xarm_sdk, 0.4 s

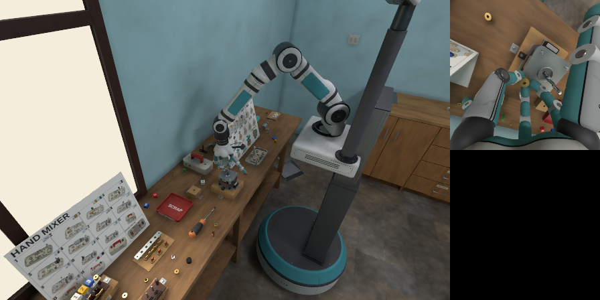R 460 305 121, -14 1 -99, 38 92 -4, 16, tips 0 -16 147, 112 -37 130, 9 12 147, -9 13 148, -110 -36 132. Base. Camera -25 1137 958, 41 -69 -60, -85 -52 2
arm.set_servo_cartesian([459.7, 305.0, 121.5, -177.5, -7.9, 157.2])
arm.set_gripper_position(86)
arm.move_thumb(0.0, -16.3, 147.5)
arm.move_index(112.2, -36.8, 129.7)
arm.move_middle(9.4, 12.5, 147.0)
arm.move_ring(-9.1, 13.4, 147.8)
arm.move_little(-109.7, -36.1, 132.0)
base.move(0.0, 0.0, 0.0)

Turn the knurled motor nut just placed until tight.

arm.set_servo_cartesian([459.4, 303.2, 121.5, -177.8, -7.4, 106.1])
arm.set_gripper_position(3)
arm.move_thumb(0.0, -7.3, 143.3)
arm.move_index(110.5, -35.9, 131.4)
arm.move_middle(3.7, 6.4, 143.5)
arm.move_ring(-4.5, 6.4, 144.2)
arm.move_little(-110.9, -36.2, 130.8)
base.move(0.0, -0.2, 0.0)
